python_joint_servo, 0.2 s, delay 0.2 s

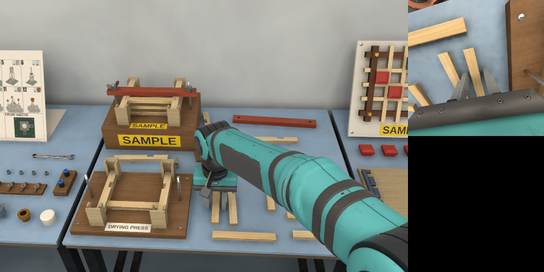R joints -19 -12 127 0 65 27, 479 146 16, 0 0 -100, 14 99 0, 34. Camera -200 213 802, 78 -5 -63, -8 -100 -2
arm.servo_j([-0.337, -0.201, 2.209, -0.001, 1.132, 0.477])
arm.gripper.move(0.034)

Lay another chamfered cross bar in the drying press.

arm.servo_j([-0.336, -0.201, 2.210, -0.001, 1.133, 0.476])
arm.gripper.move(0.011)
